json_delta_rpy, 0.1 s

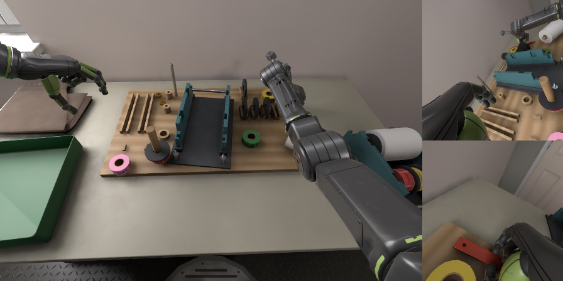R 692 -290 18, 25 -1 -97, 8 -100 3, 8, tips 17 30 106, 18 63 108, 6 44 65, -9 40 57, -21 40 52. L 487 306 220, 6 -19 -98, -71 69 -17, 68, tips 15 -5 124, 24 -88 125, 6 -89 126, -10 -40 66, -22 -39 60. Base. Head 0 52. Camera 99 2 546, 62 0 -79, 0 -100 0

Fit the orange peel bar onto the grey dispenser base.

{"right": {"position": {"x": -0.5, "y": -0.1, "z": 6.4}, "grip": 0.00, "thumb": {"thumb_x": 0.4, "thumb_y": -1.5, "thumb_z": 0.6}, "index": {"index_x": 0.0, "index_y": 1.5, "index_z": 0.6}}}
